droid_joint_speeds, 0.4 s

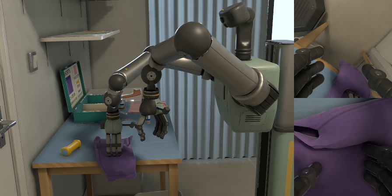R joints 107 9 -117 78 -69 22 67, 593 -47 801, 0 1 -100, -3 100 1, 60, tips 0 -40 145, 23 38 147, 0 38 147, -23 38 147. L joints 131 32 -112 124 -71 27 35, 432 129 932, 3 0 -100, 82 57 3, 54, tips 0 37 145, 23 -35 147, 0 -35 147, -23 -35 147. Torso joints 588. Base. Camera 439 1238 1352, 0 -97 -24, -100 0 -3

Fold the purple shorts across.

[-0.02, -0.07, 0.03, -0.05, -0.02, 0.02, 0.06, 0.52, 0.000, 0.000, 0.000, 0.000, 0.000, 0.000, 0.000, 0.002, 0.000, 0.000, 0.000, 0.000, 0.00, 0.00, 0.00, 0.00, 0.00, 0.00, 0.00, 0.58, 0.000, 0.000, 0.000, 0.000, 0.000, 0.000, 0.000, 0.000, 0.000, 0.000, 0.000, 0.000, 0.000, 0.000, 0.000, 0.000]
